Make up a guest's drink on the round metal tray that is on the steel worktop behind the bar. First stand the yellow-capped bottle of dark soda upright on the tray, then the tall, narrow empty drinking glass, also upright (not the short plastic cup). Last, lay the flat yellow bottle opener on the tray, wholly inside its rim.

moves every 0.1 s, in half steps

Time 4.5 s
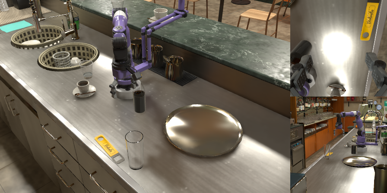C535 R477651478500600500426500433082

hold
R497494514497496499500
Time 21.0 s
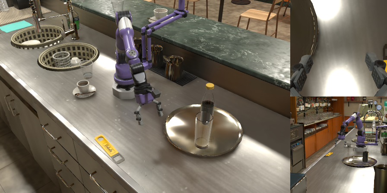C535 R500674462523590463419496442082

R397530492509508505500
R397530492508508503500
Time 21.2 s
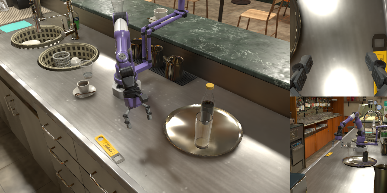C535 R488678461520591465417497444082

R397530492507506501500
R397530492507506501500
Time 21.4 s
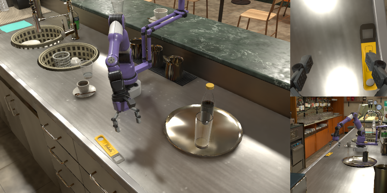C535 R477681461520592467416498446082

R401528491507506501500
R415526492505504502500
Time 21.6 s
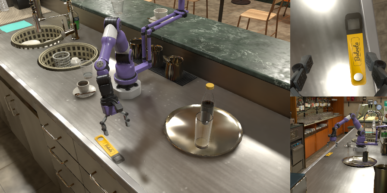C535 R467684460519593469415500447082

R431520496503502503500
R460510497
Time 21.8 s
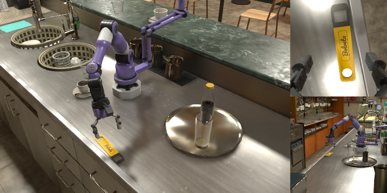C535 R459686459518594470415500448082

R486504497
R497502499
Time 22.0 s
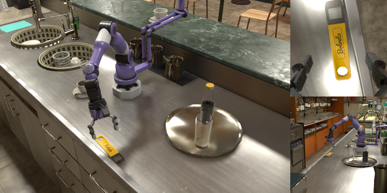C535 R457687459518594471415500448082

R500500500500500500500
hold
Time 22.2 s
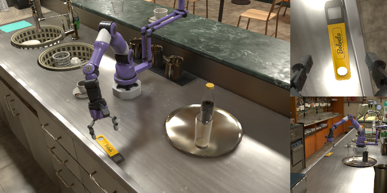C535 R457687459518594471415500448082

hold
R500500500500500500460
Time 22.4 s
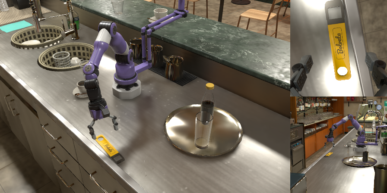C535 R457687459518594471415500448082

R500500500500500500460
R500500500500500500460
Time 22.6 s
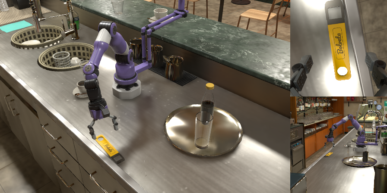C535 R457687459518594471415500448081

hold
R500500500500500500460
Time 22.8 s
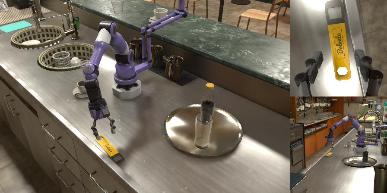C535 R457687459518594471415500448044

R500500500500500500460
R500500500500500500460
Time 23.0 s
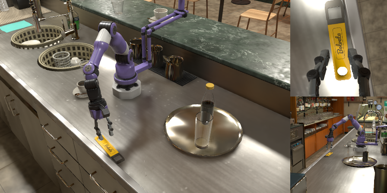C535 R457687459518594471415500448026

hold
hold
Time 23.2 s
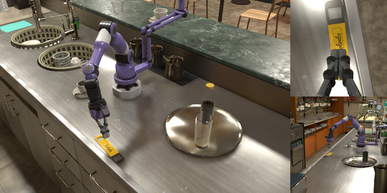C535 R457687459518594471415500448000

hold
R500502500
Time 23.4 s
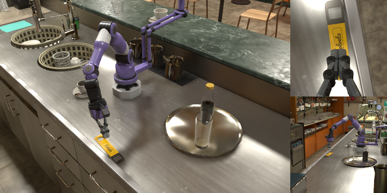C535 R457687459518594471415500448000

R502516495
R506530489
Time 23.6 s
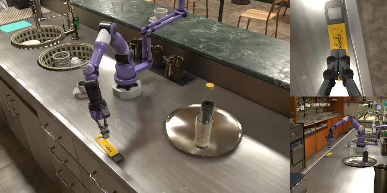C535 R458688459518594471415500448000

R507542486
R509548485
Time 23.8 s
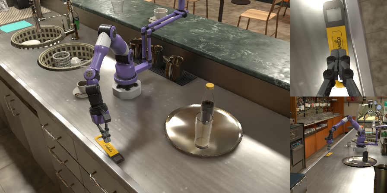C535 R458693457518594471415500448000

R508542488
R508530493
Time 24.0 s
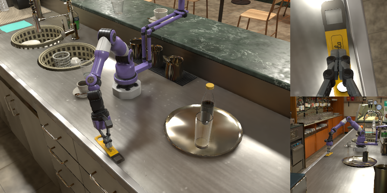C535 R459698456518594471415500448000

R515514505
R524506521
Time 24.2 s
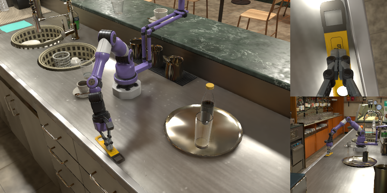C535 R461699456518594470415500448000

R528508527
R527504528
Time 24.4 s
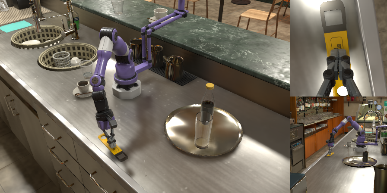C535 R464699458518594470415499448000

R514488524504500500500
R501472517505498502500
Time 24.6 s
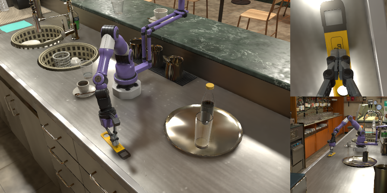C535 R465698461518594471415500448000

R497474508
hold
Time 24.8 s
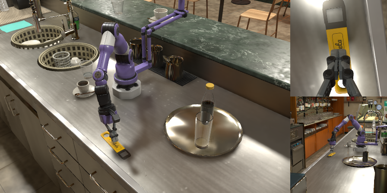C535 R465695462517594472415500447000

hold
hold
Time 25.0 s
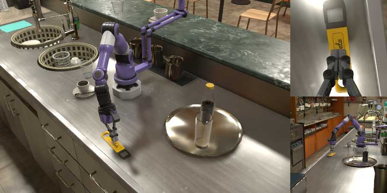C535 R465695462517595472415500447000

R500488500511498506540
R500478500523494514540
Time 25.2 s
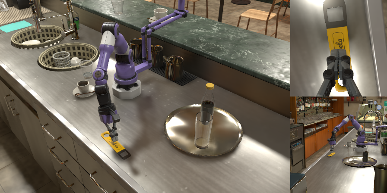C535 R465694462515596475415500447000

R499478498527492519540
R501484497527492519540
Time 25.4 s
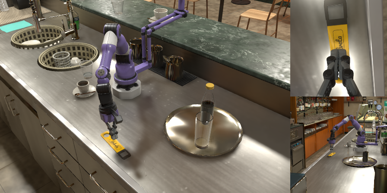C535 R465691462509599486417500444000

R503488497524494516540
R503492497518494512540
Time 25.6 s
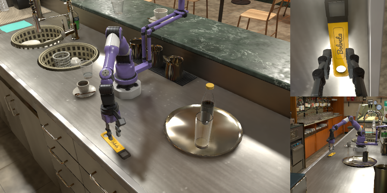C535 R465690462503600496419500442036

R502496499509496507526
hold
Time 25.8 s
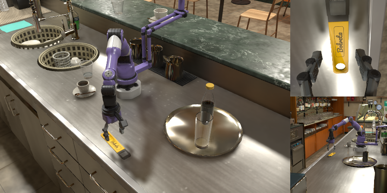C535 R465689461500600500420500440061

hold
hold
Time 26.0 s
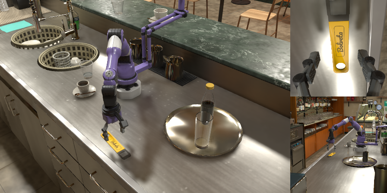C535 R465689461500600500420500440062

R497524499
R497546497
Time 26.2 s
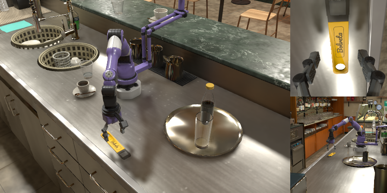C535 R465691461500600500420500441062

R497552499
R500544500
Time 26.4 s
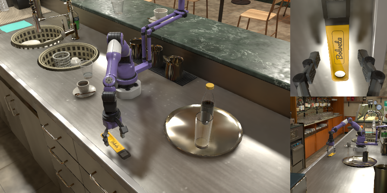C535 R465697461500600500420500441062

R500526500
hold
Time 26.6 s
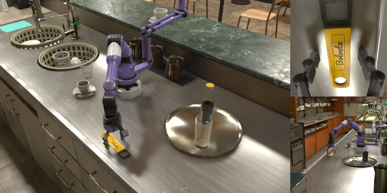C535 R465700461500600500420500441062

hold
hold
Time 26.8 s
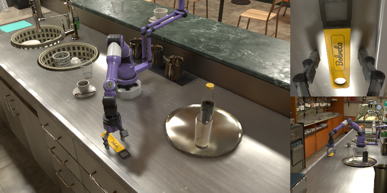C535 R465700461500600500420500441062

R500500500500500500460
R500500500500500500460
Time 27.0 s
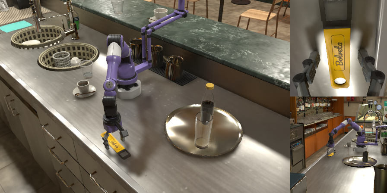C535 R465700461500600500420500441062

R500500500500500500460
hold
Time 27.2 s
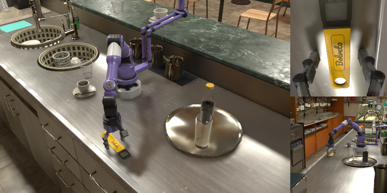C535 R465700461500600500420500441062

hold
R500500500500500500460
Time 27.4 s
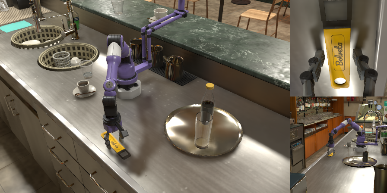C535 R465700461500600500420500441040

R500500500500500500460
hold
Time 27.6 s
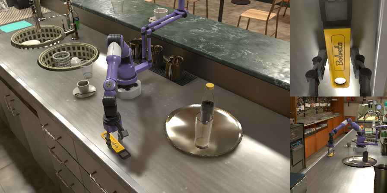C535 R465700461500600500420500441038

R500486500
R500458500
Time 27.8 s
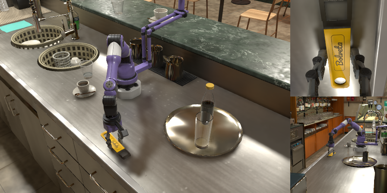C535 R465699461500600500420500441038

R523444508500510500500
R562452520500524500500
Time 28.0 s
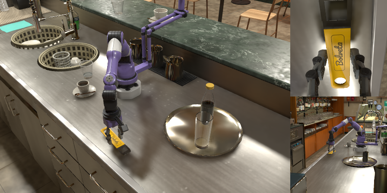C535 R467693462500600499418500443038

R592470529502532499500
R603486535502536499500
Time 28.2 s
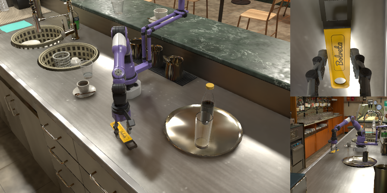C535 R477689465500600499412499453038

R608496536502540499500
R608500536501540497500
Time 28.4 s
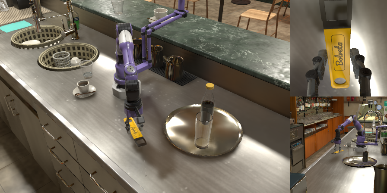C535 R488688469499600500406499467038

R608502538501540497500
R608500538501540497500
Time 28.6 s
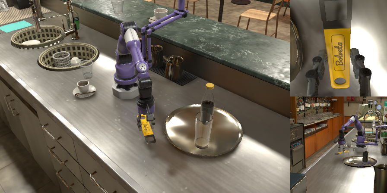C535 R500688473499600500402499482038

R608500538501538497500
R608500536499538498500
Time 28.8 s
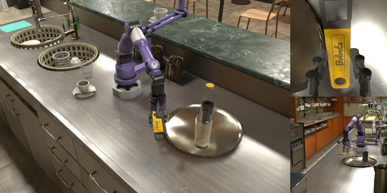C535 R512688477500600500400500496038

R608502536500540500500
R610504535502540499500
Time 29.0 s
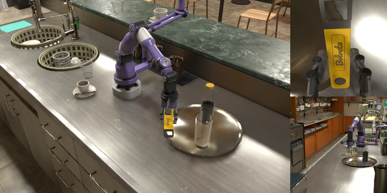C535 R523688481499600499401499511038

R595512532501534497500
R568528524501524497500
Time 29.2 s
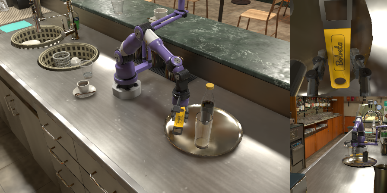C535 R534689484499600500403499524038

R540530514501516497500
R518516506
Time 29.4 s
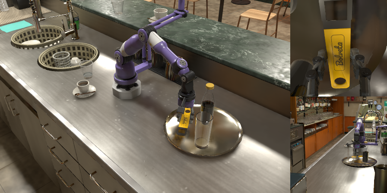C535 R539693486499600500405499530038

hold
hold
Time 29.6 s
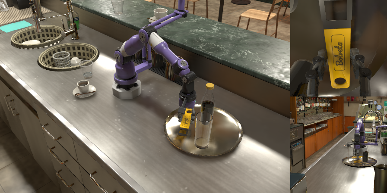C535 R539693486500600500405500531038

hold
R500516500
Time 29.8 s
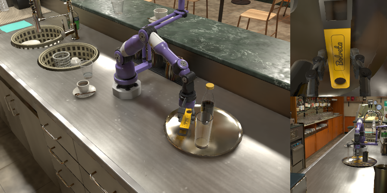C535 R539693486500600500405500531038

R500528500
R500530500
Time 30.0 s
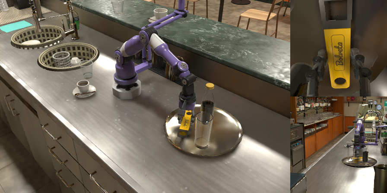C535 R539696486500600500405500531038

R500524500
R500512500
